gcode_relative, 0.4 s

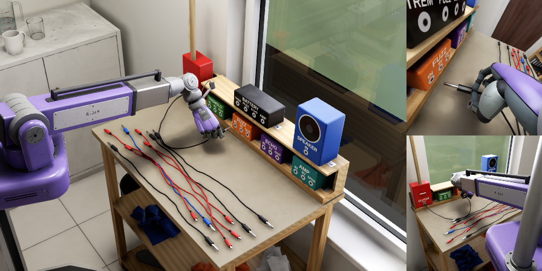R 686 139 882, 27 12 -96, 18 -98 -7, 0, tips 17 39 105, 21 53 102, 7 32 70, -8 29 64, -17 31 57. Base. Camera 209 -1316 2053, 22 76 -61, 96 -28 0

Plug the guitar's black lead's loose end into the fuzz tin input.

G91 G1 X15.4 Y6.1 Z0.0 A0.1 B0.5 C0.0 S0.0
